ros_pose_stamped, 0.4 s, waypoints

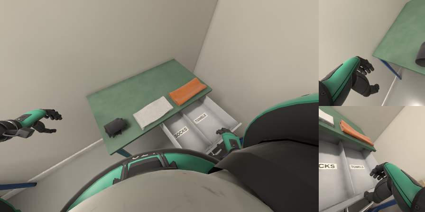R 154 -391 805, 26 -14 -96, 88 -37 29, 52, tips 15 14 124, 21 80 126, 4 80 125, -13 81 121, -27 82 109. L 387 401 950, 9 -1 -100, -98 18 -9, 44, tips 15 -17 124, 21 -76 125, 4 -77 125, -12 -77 122, -28 -79 109. Base. Head -14 56. Camera 78 -18 1416, 52 -14 -84, -25 -97 1
right_pose: {position: {x: 0.1545, y: -0.3905, z: 0.8054}, orientation: {x: 0.826, y: 0.544, z: 0.070, w: 0.133}}
right_gripper: {position: 0.0515}
right_thumb: {thumb_x: 0.0151, thumb_y: 0.0137, thumb_z: 0.1244}
right_index: {index_x: 0.0213, index_y: 0.0802, index_z: 0.1257}
right_middle: {middle_x: 0.0040, middle_y: 0.0803, middle_z: 0.1250}
right_ring: {ring_x: -0.0125, ring_y: 0.0809, ring_z: 0.1213}
right_little: {little_x: -0.0273, little_y: 0.0824, little_z: 0.1091}
left_pose: {position: {x: 0.3866, y: 0.4005, z: 0.9495}, orientation: {x: -0.639, y: 0.768, z: -0.033, w: 0.029}}
left_gripper: {position: 0.0439}
left_thumb: {thumb_x: 0.0150, thumb_y: -0.0175, thumb_z: 0.1242}
left_index: {index_x: 0.0208, index_y: -0.0761, index_z: 0.1254}
left_middle: {middle_x: 0.0040, middle_y: -0.0765, middle_z: 0.1254}
left_ring: {ring_x: -0.0122, ring_y: -0.0767, ring_z: 0.1219}
left_little: {little_x: -0.0277, little_y: -0.0789, little_z: 0.1091}
base: {forward: 0.0000, left: 0.0000, turn_left: 0.000}
head: {pan: -0.250, tilt: 0.981}

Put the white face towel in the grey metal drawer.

right_pose: {position: {x: 0.2694, y: -0.4028, z: 0.8350}, orientation: {x: 0.865, y: 0.500, z: -0.031, w: 0.036}}
right_gripper: {position: 0.0519}
right_thumb: {thumb_x: 0.0152, thumb_y: 0.0135, thumb_z: 0.1244}
right_index: {index_x: 0.0212, index_y: 0.0803, index_z: 0.1257}
right_middle: {middle_x: 0.0040, middle_y: 0.0804, middle_z: 0.1249}
right_ring: {ring_x: -0.0125, ring_y: 0.0811, ring_z: 0.1213}
right_little: {little_x: -0.0274, little_y: 0.0826, little_z: 0.1091}
left_pose: {position: {x: 0.3868, y: 0.4005, z: 0.9496}, orientation: {x: -0.639, y: 0.768, z: -0.033, w: 0.029}}
left_gripper: {position: 0.0442}
left_thumb: {thumb_x: 0.0151, thumb_y: -0.0174, thumb_z: 0.1242}
left_index: {index_x: 0.0208, index_y: -0.0767, index_z: 0.1251}
left_middle: {middle_x: 0.0041, middle_y: -0.0767, middle_z: 0.1251}
left_ring: {ring_x: -0.0122, ring_y: -0.0765, ring_z: 0.1219}
left_little: {little_x: -0.0275, little_y: -0.0792, little_z: 0.1091}
head: {pan: -0.247, tilt: 0.980}
